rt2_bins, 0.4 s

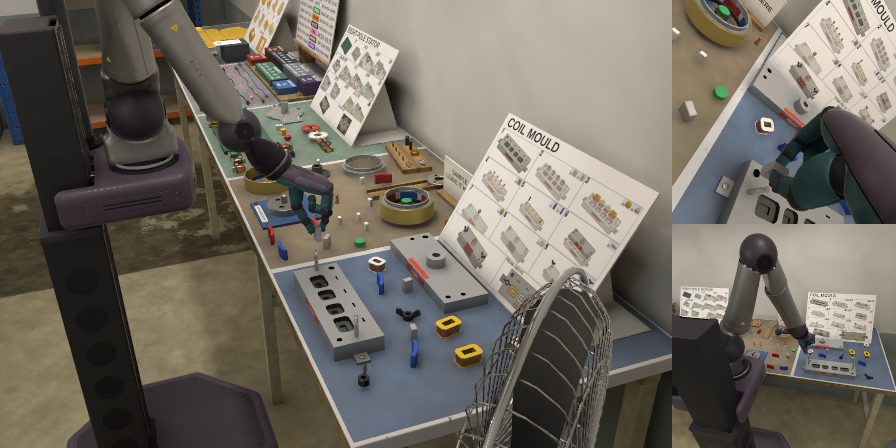R 346 -246 116, 3 -15 -99, 100 -6 4, 0, tips 15 38 124, 16 57 125, 7 45 62, -10 42 56, -22 41 51. Base. Camera 46 -1335 706, 26 85 -46, 95 -32 -4

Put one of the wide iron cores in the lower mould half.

0 119 102 104 126 127 133 255 128 128 128 128 128 128 128 128 128 128 128 128 128 128 128 128 128 128
